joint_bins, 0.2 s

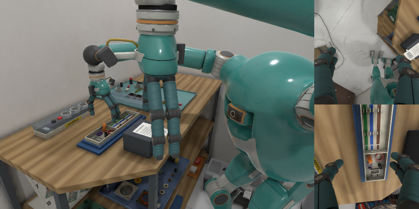R joints 119 54 -78 66 102 -93 -100, 627 -182 82, -6 5 -100, -75 65 8, 104, tips 0 -61 146, 12 60 147, -12 60 147. L joints 156 75 -102 83 -59 103 -51, 522 263 288, 0 0 -100, 0 -100 0, 126, tips 0 75 145, 12 -74 147, -12 -74 147. Torso joints 354. Base. Camera 593 555 462, -22 -88 -42, -97 23 3

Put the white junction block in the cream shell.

125 138 130 137 128 128 127 181 128 130 128 128 122 128 128 122 128 128 128 128 128 128 128 128 255 128 128 128 128 128 128 128 128 128 128 128 128 128
